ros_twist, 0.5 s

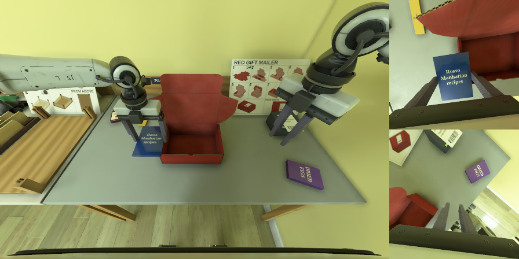R 394 -256 222, 0 0 -100, -87 -50 0, 29. L 465 173 125, -1 1 -100, -1 -100 -1, 105. Base. Head 0 48. Camera 149 0 527, 67 0 -74, 0 -100 0

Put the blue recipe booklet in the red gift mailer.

right_twist: {linear: {x: 0.000, y: 0.000, z: 0.000}, angular: {x: 0.00, y: 0.00, z: 0.00}}
right_gripper: {position: 0.029}
left_twist: {linear: {x: 0.065, y: -0.214, z: -0.016}, angular: {x: 0.01, y: 0.01, z: -0.01}}
left_gripper: {position: 0.100}
cmd_vel: {linear: {x: 0.000, y: 0.000}, angular: {z: 0.000}}
head: {pan: 0.00, tilt: 0.00}
